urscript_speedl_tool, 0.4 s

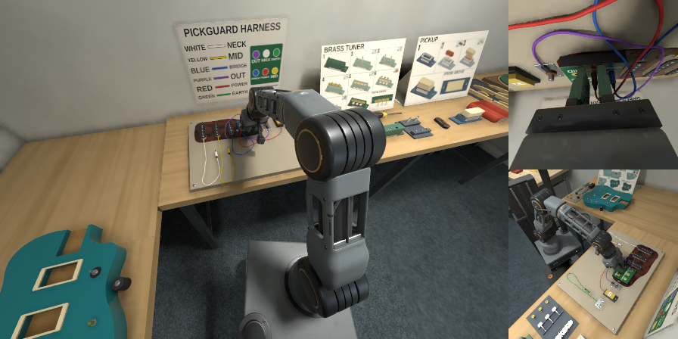R -13 452 576, -20 88 43, -91 -1 -41, 17. Base. Camera 492, 0 79 61, 100 0 0

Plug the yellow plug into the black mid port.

speedl(in_tool([-0.013, 0.007, -0.056, 0.00, -0.09, -0.03]), a=5)
rq_move(164)
set_base([0.000, 0.000, 0.000])
